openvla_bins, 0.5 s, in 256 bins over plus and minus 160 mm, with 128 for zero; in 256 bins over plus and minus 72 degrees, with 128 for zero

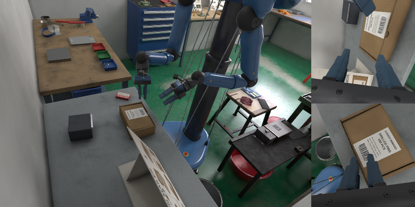R -75 -36 1089, 0 100 7, -98 2 -19, 19. L 44 -21 1035, -84 54 0, 36 56 74, 52. Base. Camera 1621, 11 -76 -64

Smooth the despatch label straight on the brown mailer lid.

123 78 146 128 128 128 189 131 128 124 128 128 128 189 128 128 128
